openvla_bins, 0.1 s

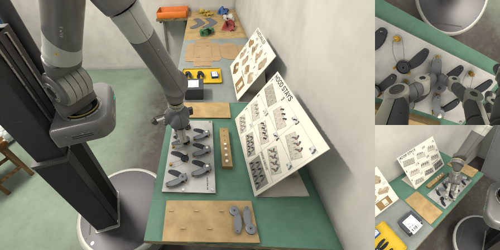R -35 56 854, 4 70 71, -35 -65 67, 0, tips 0 -14 176, 30 110 167, 0 10 178, -30 111 168. Base. Camera 1485, -6 -73 -68

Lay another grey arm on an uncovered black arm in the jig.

128 129 129 128 127 127 0 128 128 128 128 128 128 128 128 128 128 128 128 128 128 128
